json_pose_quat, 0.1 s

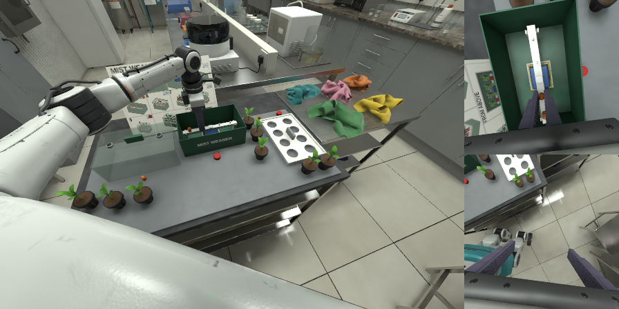R 270 -347 434, 0 0 -100, 0 -100 0, 128. L 592 287 89, 1 1 -100, -84 -54 -1, 13. Base. Head 16 52. Camera 139 20 530, 60 17 -78, 28 -96 0
{"right": {"position": [0.270, -0.347, 0.434], "rotation": [0.001, -1.000, 0.001, -0.002], "gripper": 0.128}, "left": {"position": [0.592, 0.287, 0.089], "rotation": [0.006, -0.879, 0.477, -0.004], "gripper": 0.013}, "base": [0.000, 0.000, 0.000], "head": [0.280, 0.899]}

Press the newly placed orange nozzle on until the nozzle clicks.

{"right": {"position": [0.272, -0.346, 0.434], "rotation": [0.000, -1.000, 0.001, 0.000]}, "left": {"position": [0.592, 0.287, 0.080], "rotation": [0.003, -0.878, 0.478, -0.002], "gripper": 0.000}, "head": [0.277, 0.898]}
